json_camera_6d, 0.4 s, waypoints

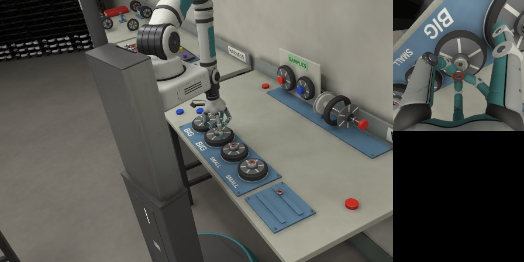R 98 -22 1663, 17 84 52, 89 -35 27, 22, tips 0 -18 133, 93 -30 143, 11 15 133, -11 15 133, -93 -30 143. Base. Camera 957, -17 -83 -53
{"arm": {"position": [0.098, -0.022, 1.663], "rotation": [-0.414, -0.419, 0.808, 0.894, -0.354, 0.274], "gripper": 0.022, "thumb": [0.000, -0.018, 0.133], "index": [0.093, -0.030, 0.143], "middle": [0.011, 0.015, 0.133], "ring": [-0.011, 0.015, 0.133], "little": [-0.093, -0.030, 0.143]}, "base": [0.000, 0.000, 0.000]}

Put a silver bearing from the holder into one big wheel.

{"arm": {"position": [0.097, -0.020, 1.673], "rotation": [-0.416, -0.424, 0.804, 0.894, -0.353, 0.276], "gripper": 0.007, "thumb": [0.000, -0.016, 0.131], "index": [0.094, -0.030, 0.142], "middle": [0.009, 0.012, 0.131], "ring": [-0.010, 0.013, 0.131], "little": [-0.093, -0.030, 0.144]}, "base": [0.000, 0.000, 0.000]}
